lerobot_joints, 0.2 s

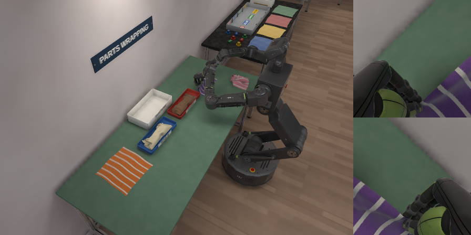R joints 73 35 -69 100 49 -80 54, 562 -115 74, 0 1 -100, 99 12 0, 0, tips 15 40 125, 21 52 126, 4 50 125, -13 47 122, -27 49 109. L joints 75 28 -71 97 47 -83 56, 561 72 76, 0 0 -100, -99 13 0, 0, tips 15 -38 125, 21 -50 125, 4 -48 125, -13 -46 122, -28 -49 110. Torso joints 342. Base. Camera -159 1555 1407, 37 -58 -73, -85 -53 -1
{"right_j1.pos": 73.4, "right_j2.pos": 34.8, "right_j3.pos": -69.3, "right_j4.pos": 99.8, "right_j5.pos": 48.5, "right_j6.pos": -80.3, "right_j7.pos": 53.7, "right_grip.pos": 0, "right_thumb_x.pos": 15.1, "right_thumb_y.pos": 39.8, "right_thumb_z.pos": 124.7, "right_index_x.pos": 21.1, "right_index_y.pos": 51.9, "right_index_z.pos": 125.8, "right_middle_x.pos": 4.5, "right_middle_y.pos": 50.5, "right_middle_z.pos": 125.1, "right_ring_x.pos": -12.7, "right_ring_y.pos": 47.4, "right_ring_z.pos": 121.9, "right_little_x.pos": -27.1, "right_little_y.pos": 48.9, "right_little_z.pos": 109.5, "left_j1.pos": 74.5, "left_j2.pos": 28.0, "left_j3.pos": -70.6, "left_j4.pos": 97.1, "left_j5.pos": 46.6, "left_j6.pos": -82.9, "left_j7.pos": 56.3, "left_grip.pos": 0, "left_thumb_x.pos": 14.9, "left_thumb_y.pos": -38.5, "left_thumb_z.pos": 125.3, "left_index_x.pos": 20.7, "left_index_y.pos": -49.6, "left_index_z.pos": 125.3, "left_middle_x.pos": 4.0, "left_middle_y.pos": -48.3, "left_middle_z.pos": 125.3, "left_ring_x.pos": -12.7, "left_ring_y.pos": -46.5, "left_ring_z.pos": 121.8, "left_little_x.pos": -27.6, "left_little_y.pos": -48.7, "left_little_z.pos": 109.6, "t1.pos": 341.9, "forward.pos": 0.0, "left.pos": 0.0, "turn_left.pos": 0.0}

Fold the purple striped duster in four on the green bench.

{"right_j1.pos": 72.3, "right_j2.pos": 34.2, "right_j3.pos": -69.8, "right_j4.pos": 97.7, "right_j5.pos": 47.4, "right_j6.pos": -78.4, "right_j7.pos": 53.0, "right_grip.pos": 0, "right_thumb_x.pos": 16.9, "right_thumb_y.pos": 59.3, "right_thumb_z.pos": 117.1, "right_index_x.pos": 20.0, "right_index_y.pos": 41.2, "right_index_z.pos": 121.6, "right_middle_x.pos": 4.7, "right_middle_y.pos": 45.3, "right_middle_z.pos": 122.4, "right_ring_x.pos": -12.7, "right_ring_y.pos": 47.4, "right_ring_z.pos": 122.0, "right_little_x.pos": -27.0, "right_little_y.pos": 48.9, "right_little_z.pos": 109.5, "left_j1.pos": 73.4, "left_j2.pos": 27.5, "left_j3.pos": -71.0, "left_j4.pos": 95.0, "left_j5.pos": 45.4, "left_j6.pos": -80.8, "left_j7.pos": 55.5, "left_grip.pos": 0, "left_thumb_x.pos": 17.3, "left_thumb_y.pos": -59.5, "left_thumb_z.pos": 117.3, "left_index_x.pos": 20.1, "left_index_y.pos": -39.6, "left_index_z.pos": 121.0, "left_middle_x.pos": 4.5, "left_middle_y.pos": -43.6, "left_middle_z.pos": 123.0, "left_ring_x.pos": -12.7, "left_ring_y.pos": -47.1, "left_ring_z.pos": 121.8, "left_little_x.pos": -27.7, "left_little_y.pos": -49.6, "left_little_z.pos": 109.6, "t1.pos": 341.9, "forward.pos": 0.0, "left.pos": 0.1, "turn_left.pos": 0.0}
